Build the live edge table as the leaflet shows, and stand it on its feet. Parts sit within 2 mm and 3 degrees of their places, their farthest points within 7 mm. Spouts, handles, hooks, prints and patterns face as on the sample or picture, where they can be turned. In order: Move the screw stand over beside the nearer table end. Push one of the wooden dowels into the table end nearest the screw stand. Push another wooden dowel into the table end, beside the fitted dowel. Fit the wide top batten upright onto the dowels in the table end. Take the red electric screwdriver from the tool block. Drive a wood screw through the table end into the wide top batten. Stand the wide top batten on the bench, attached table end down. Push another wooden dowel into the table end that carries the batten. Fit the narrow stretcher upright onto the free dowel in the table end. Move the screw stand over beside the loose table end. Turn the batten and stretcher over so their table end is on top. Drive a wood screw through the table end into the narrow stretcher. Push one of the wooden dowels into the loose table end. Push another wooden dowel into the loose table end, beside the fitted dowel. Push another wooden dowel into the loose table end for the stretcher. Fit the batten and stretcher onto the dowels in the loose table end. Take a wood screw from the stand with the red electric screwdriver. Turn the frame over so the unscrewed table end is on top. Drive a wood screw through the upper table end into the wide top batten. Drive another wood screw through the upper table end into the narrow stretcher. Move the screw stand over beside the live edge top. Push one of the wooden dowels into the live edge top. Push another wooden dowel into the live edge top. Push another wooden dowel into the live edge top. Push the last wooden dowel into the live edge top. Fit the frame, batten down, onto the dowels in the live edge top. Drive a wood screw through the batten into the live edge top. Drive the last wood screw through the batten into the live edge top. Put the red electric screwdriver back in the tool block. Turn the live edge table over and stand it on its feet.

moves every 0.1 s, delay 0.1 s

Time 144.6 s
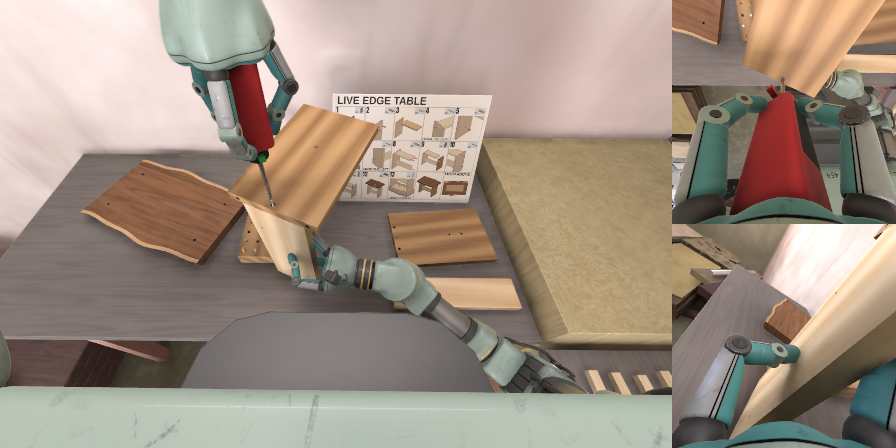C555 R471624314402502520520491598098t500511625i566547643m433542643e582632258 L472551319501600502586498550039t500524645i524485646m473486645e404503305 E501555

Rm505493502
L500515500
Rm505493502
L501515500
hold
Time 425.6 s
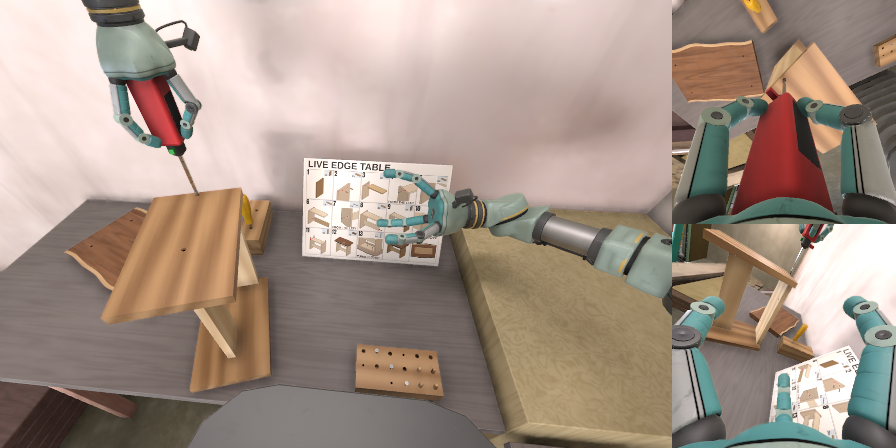C544 R524591353400500504504501600134t500425647i565538647m435537647e615571292 L428551359500600503600500492039t500524645i521483645m470489645e392507298 E505544

L498515500
L498515500
L498515499
L498515499
L498515500
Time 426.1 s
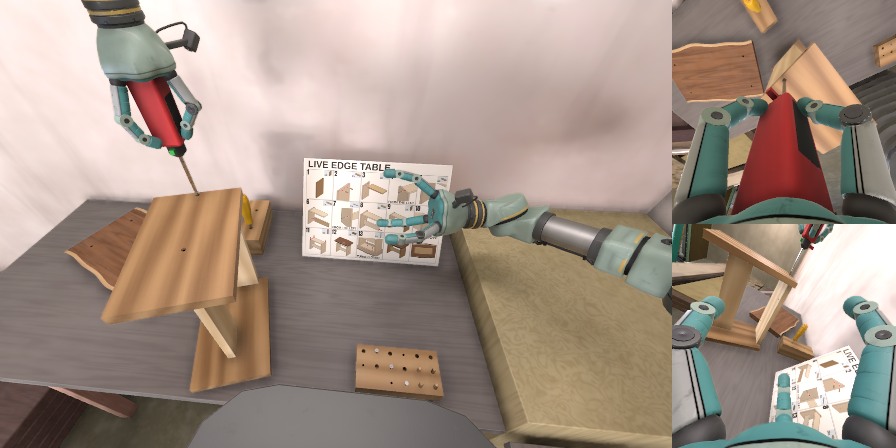C544 R524591353400500504504501600134t500425647i565538647m435537647e615571292 L428551359500600503600500493039t500524645i521483645m470489645e392507298 E505544

L498515500
L498515500
hold
L498515500
hold
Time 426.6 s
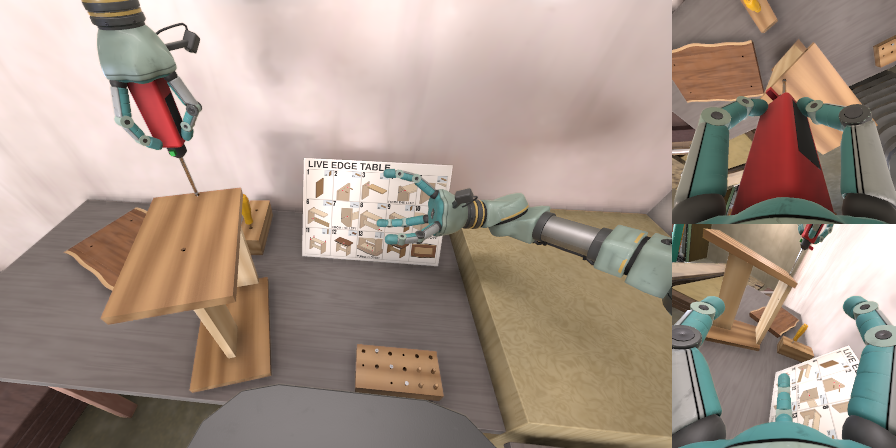C544 R524591353400500504504501600134t500425647i565538647m435537647e615571292 L428552359500600503600500493039t500524645i520483645m470489645e392508298 E505544

L498515500
L498515499
L498515499
hold
L498515500
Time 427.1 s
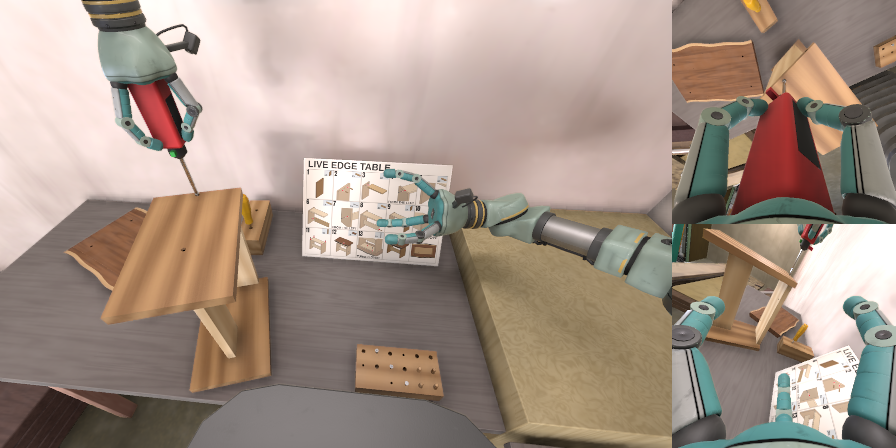C544 R524591353400500504504501600134t500425647i565538647m435537647e615571291 L428552359500600503600500493039t500524645i520483645m470489645e392508298 E505544

L498515500
L498516500
hold
hold
hold
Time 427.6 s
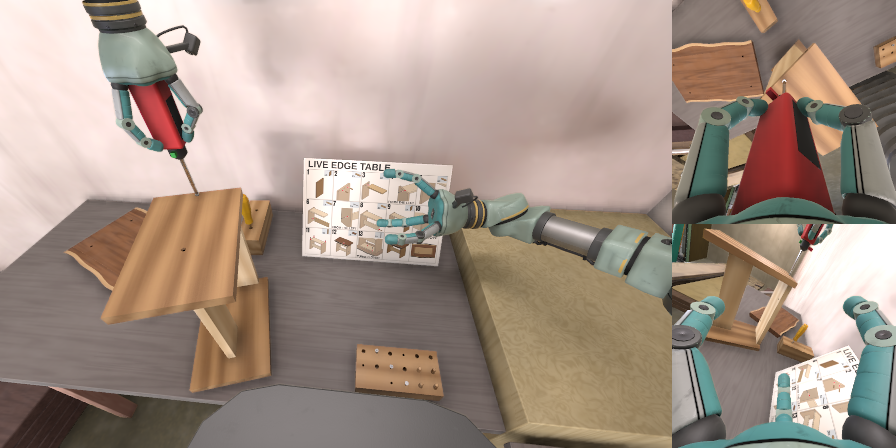C544 R524591353400500504504501600134t500425647i565538647m435537647e615571292 L428552359500600503600500493039t500524645i520483645m470489645e391508298 E505544

L498516500
hold
hold
hold
hold
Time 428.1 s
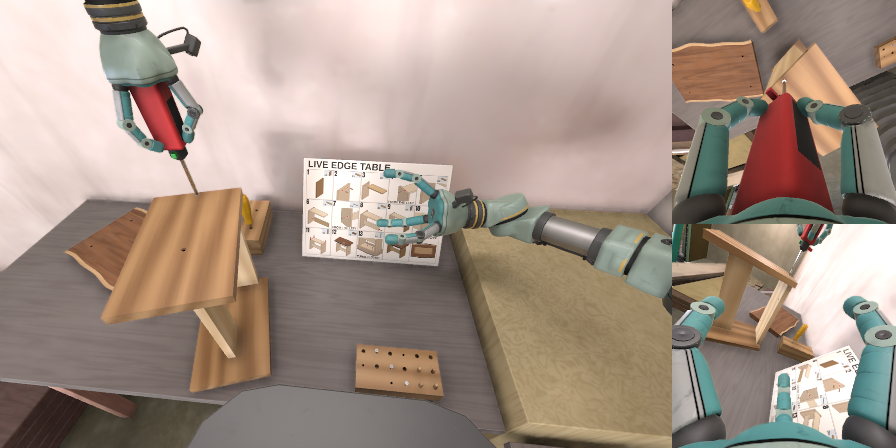C544 R524591353400500504504501600134t500425647i565538647m435537647e615571292 L428553359500600503600500493039t500524645i520483645m470489645e391508298 E505544

L498515499
hold
hold
L498513499
L498510500
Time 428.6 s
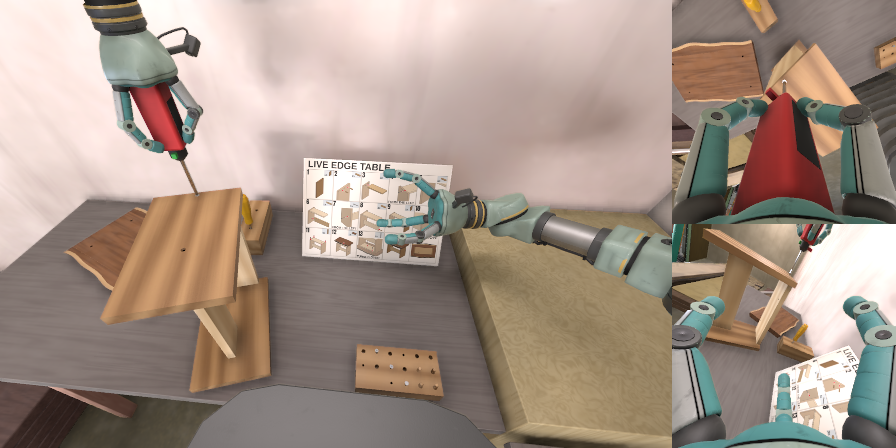C544 R524591353400500504504501600134t500425647i565538647m435537647e615571292 L428553359500600503600500494039t500524645i520483645m470490645e391508298 E505544

L498506500
L498501499
L498496498
L499492498
L500489497
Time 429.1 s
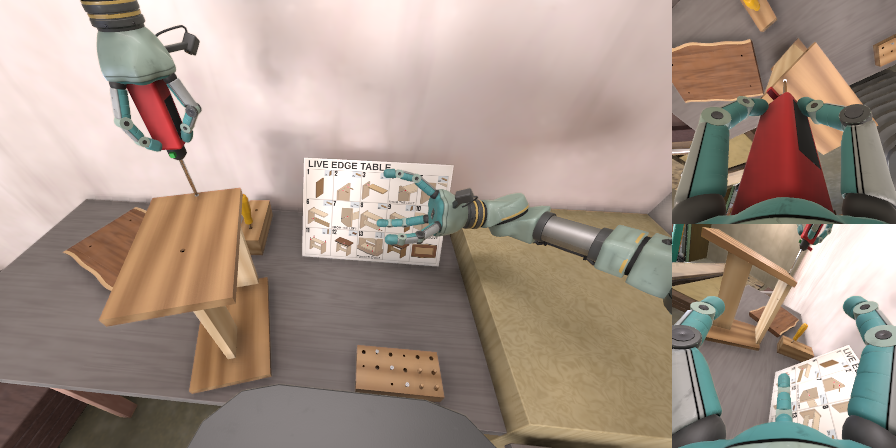C544 R524591352400500504504502600134t500425647i565538647m435537647e615570290 L428552358501600501600499492039t500525645i521484646m470489646e392507297 E505544

L500489497
L501492497
hold
Li460525467m545521469
hold
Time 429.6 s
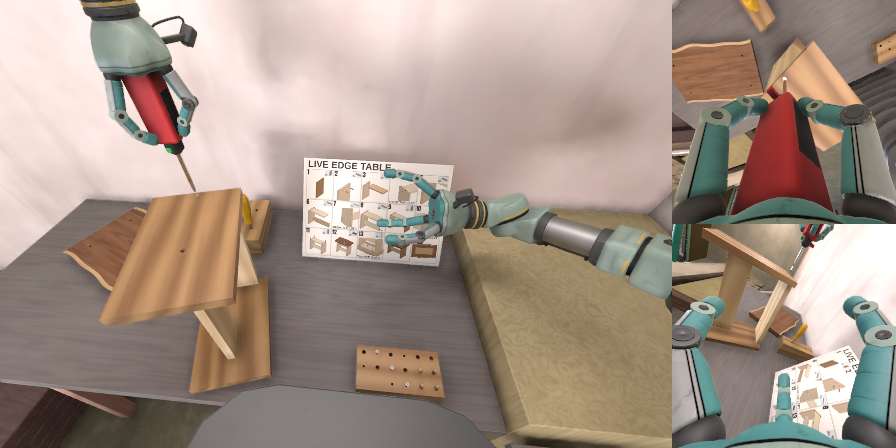C544 R524591352400500504504501600134t500425647i565538647m435537647e615570290 L428550358501600502600499491039t500525645i521484646m470489646e393506297 E505544

hold
L500498498
hold
R503498498 L500496497
R508498497 L500493498
R516497497 L501489496500501500500
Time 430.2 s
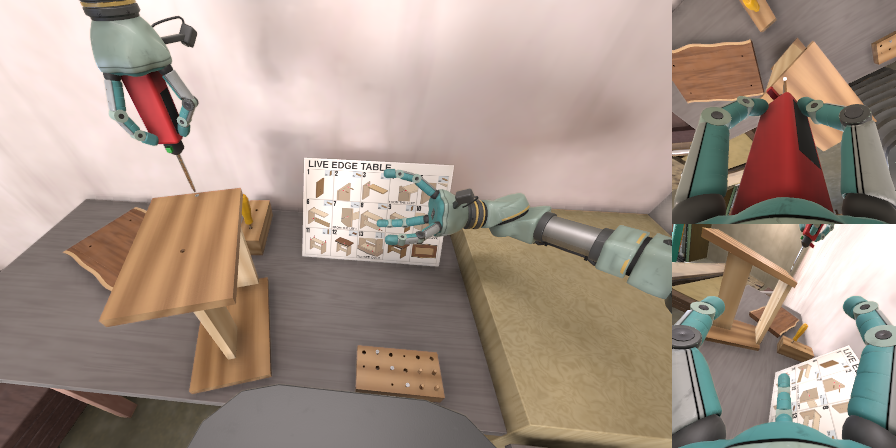C544 R524591352400500504504501600134t500425647i565538647m435537647e616570289 L428549358501600502600499491039t500525645i521484646m470489646e393506296 E505544

R526496496 L503485492500504500500
R537495495 L508483485500509500500
R547494494 L514484476500515501500
R553493493 L524487467500521501500
R556493493 L535492460500526500500
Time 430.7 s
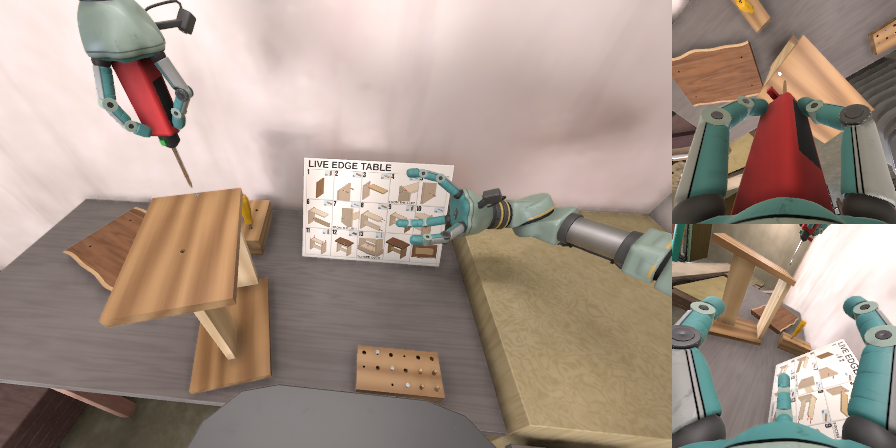C544 R540589350400500504504501600134t500425647i565538647m435537647e622568283 L431544352501600502598500478039t500525645i521484646m470489646e393502293 E505544

R556493493 L545496458500527500500
R556493493 L553498460500526500500
R551494494 L559498463500523500500i460524467m545522469
R544495495 L563498466499521499500
R534496496 L563500469499519499500
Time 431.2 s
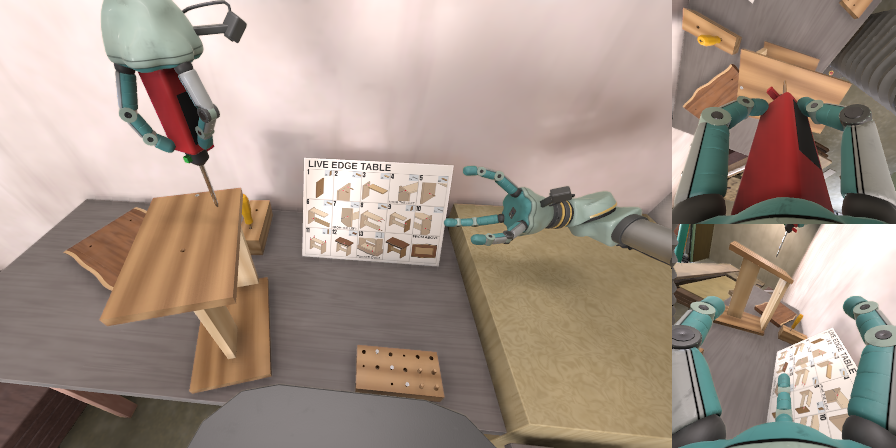C544 R565587348400500504504501600134t500425647i565538647m435537647e627566278 L453543335501600502581501441039t500524645i520483646m470490646e398499295 E505544

R524496496 L561504471499517499500
R513496496 L557513474500514500500
R505497497 L551524478500512499500
L545537481500510499500
L538548485499508499500
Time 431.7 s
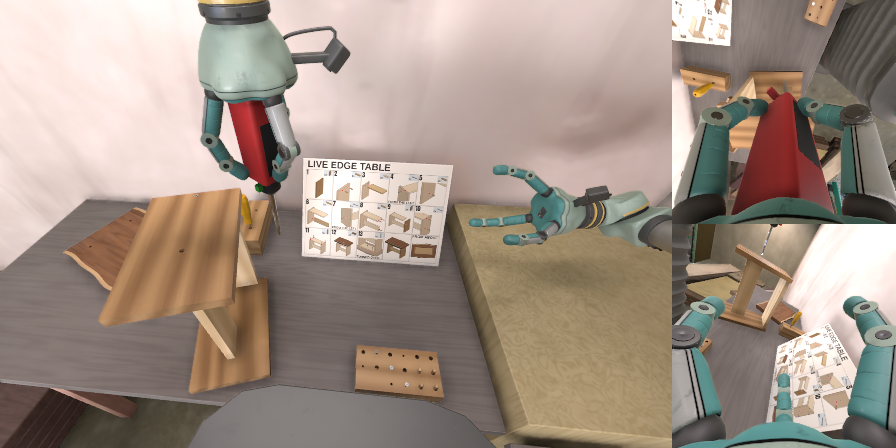C544 R574586347400500504504501600134t500425647i565538647m435537647e626565277 L480549323501600501564500423039t500524645i520483645m470490646e413500305 E505544

L534556487499506499500
L532559488500506499500
L532560488500506499500
L533559487500506499500
L533559487500506499500
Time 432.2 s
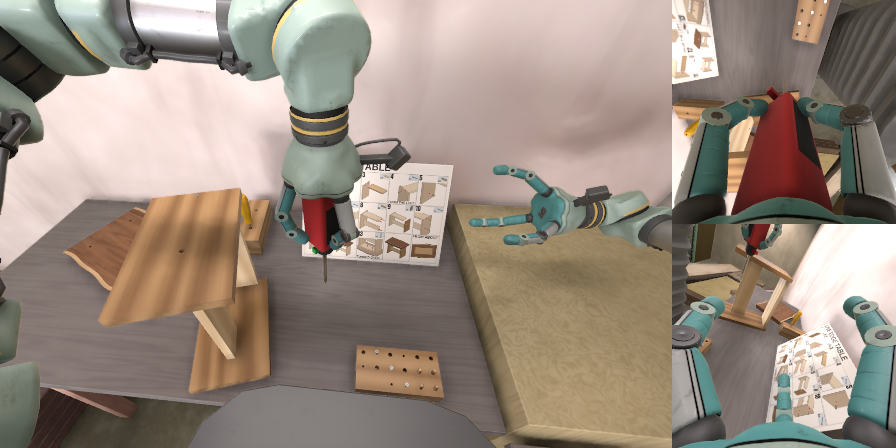C544 R573586347400500504504501600134t500425647i565538647m435537647e627565277 L497576317501600501555500417039t500524645i520483645m470490646e428514318 E505544

L532559487500506499500
L531560488500506500500
L531560488500506500500
L530556488501505499500
L527549489501505499500
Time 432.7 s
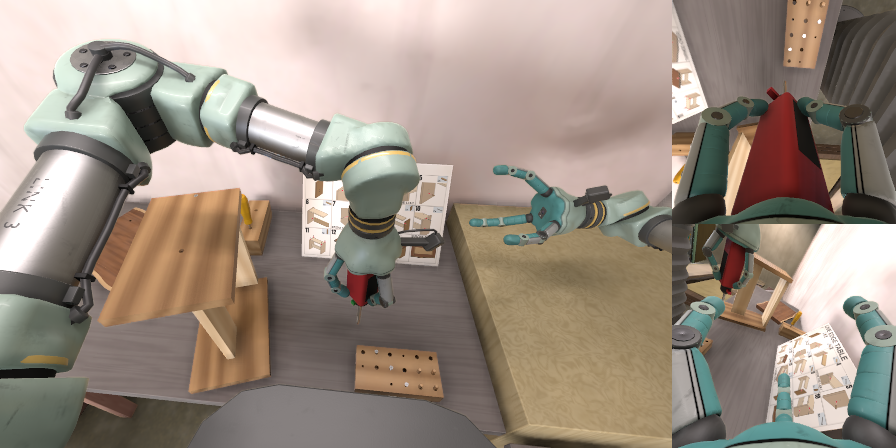C544 R573586347400500504504501600134t500425647i565538647m435537647e626565277 L514607312501600500546500411039t500524645i520483645m470490646e446531326 E505544

L521538491500504499500
L514526493500503500500
L508515496
hold
Li460524467m544522468
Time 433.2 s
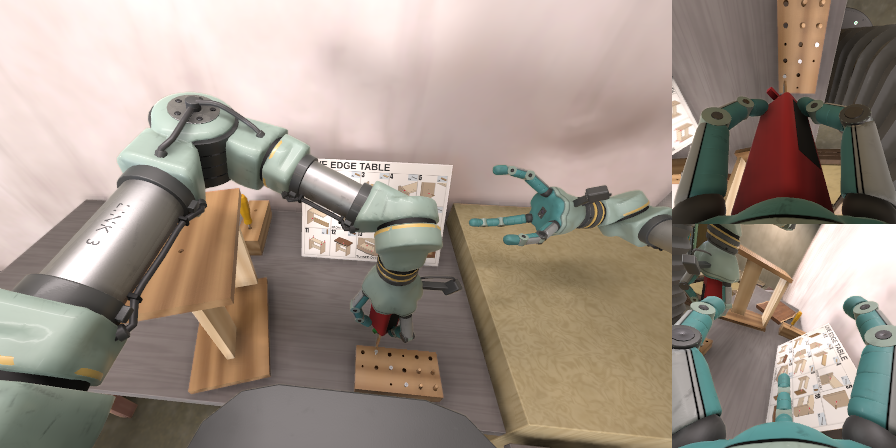C544 R573586347400500504504501600134t500425647i565538647m435537647e626565277 L520620309501600500543500410039t500524645i520483645m470490646e455540327 E505544

hold
hold
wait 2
R497498498 L498498499
hold
hold
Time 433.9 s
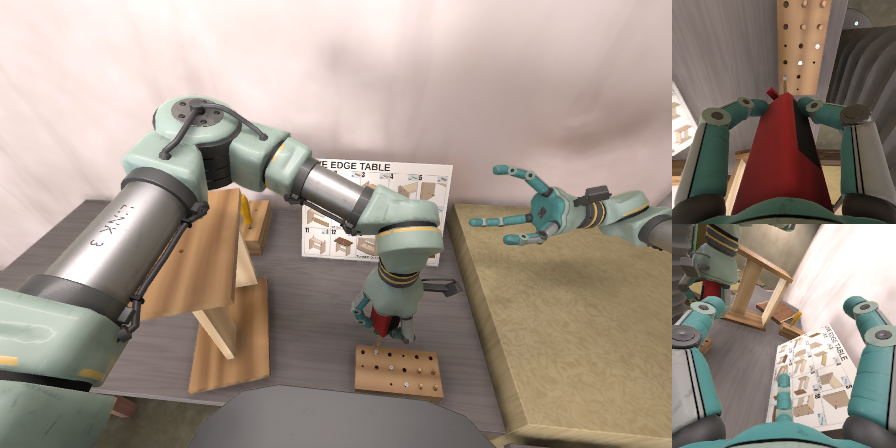C544 R573586347400500504504502600134t500425647i565538647m435537647e626565277 L520620310501600500543500410039t500524645i520483645m469490646e455540327 E505544

L498498499
hold
hold
L499499499
L499502499
L499505499
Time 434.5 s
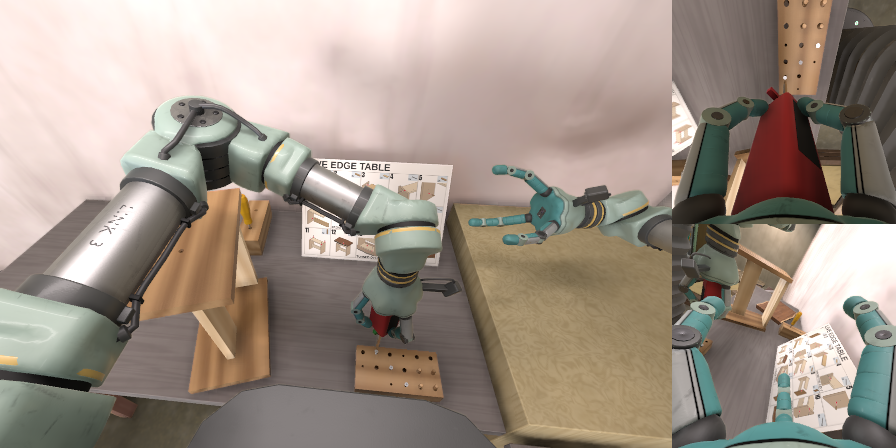C544 R573586347400500504504501600134t500425647i565538647m435537647e626565277 L520621310501600500543500410039t500524645i520483645m469490646e455541327 E505544

L499507499
L499506499
L499506499
L499505499
L499504499
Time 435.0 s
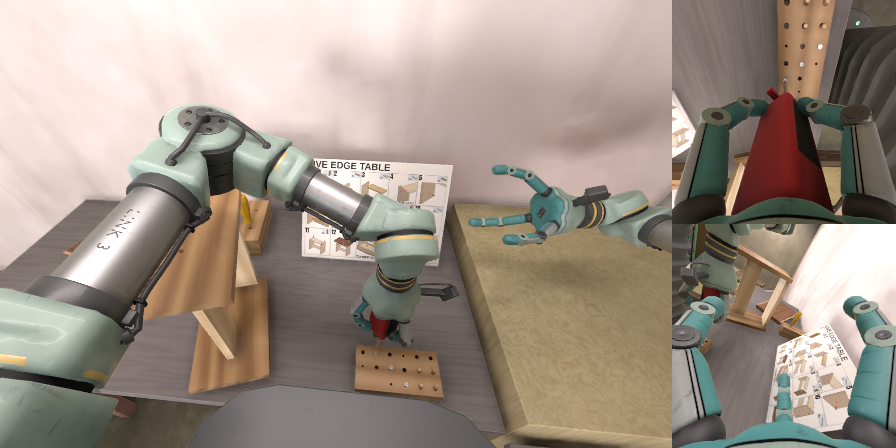C544 R573586347400500504504501600134t500425647i565538647m435537647e626565277 L520625310501600500543500410039t500525645i520483645m469490646e455543327 E505544

L499502499
L498503499
hold
hold
hold
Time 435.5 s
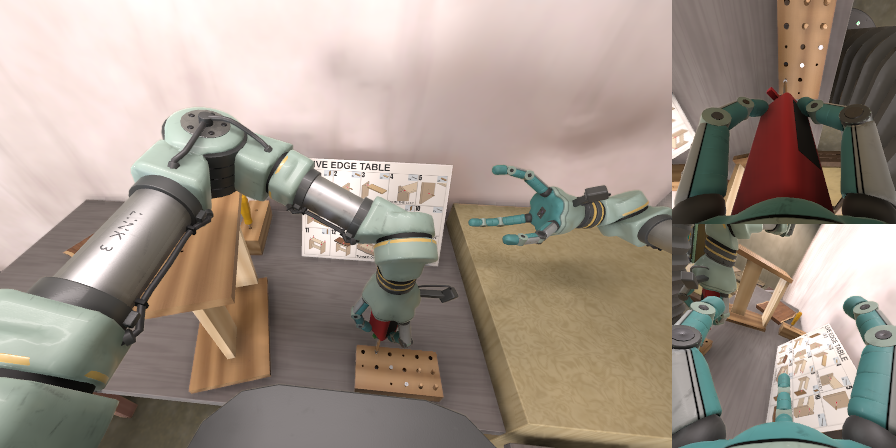C544 R573586347400500504504501600134t500425647i565538647m435537647e626565277 L521625310502600500543500410039t500525645i520483645m469490645e455544327 E505544

hold
hold
hold
L498497499
R498498499 L499494499
